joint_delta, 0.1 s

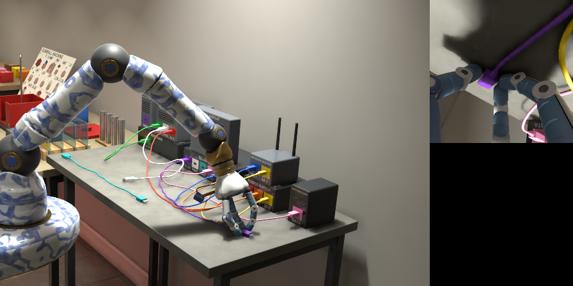R joints 36 37 9 95 -47 35 -11, 526 -363 15, 15 -47 -87, 95 30 0, 16, tips 0 -34 146, 6 2 145, -7 3 146. Torso joints 414. Base. Camera -424 -1419 653, 59 75 -28, 80 -60 6

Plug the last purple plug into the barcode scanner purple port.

R500501500500500499501495t500504501i498501502m503499501 B500500500
